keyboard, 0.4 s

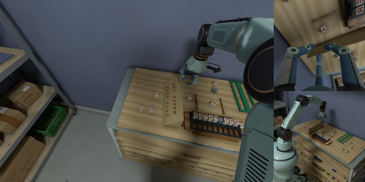R 280 491 468, 0 100 2, -89 1 -46, 31, tips 0 -23 146, 20 11 147, -21 12 146. Base. Camera 1490, 0 78 62, 100 0 0

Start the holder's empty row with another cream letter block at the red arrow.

> a9 f11 w88 q9
